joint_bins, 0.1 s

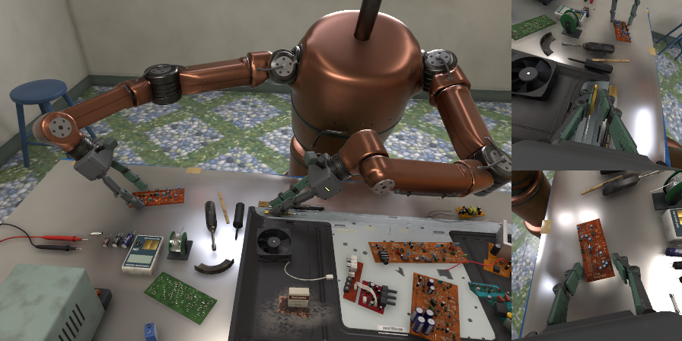R joints 52 88 -27 41 -66 112 -132, 592 -620 24, -13 54 -83, 97 22 0, 70. L joints 90 30 -52 89 -97 61 -20, 629 -228 43, 2 -72 -69, -100 -2 0, 18. Torso joints 49. Camera 1302 -226 671, -79 -7 -61, -9 100 0

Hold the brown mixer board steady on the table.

128 128 128 128 128 128 128 130 128 128 128 128 128 128 128 34 128
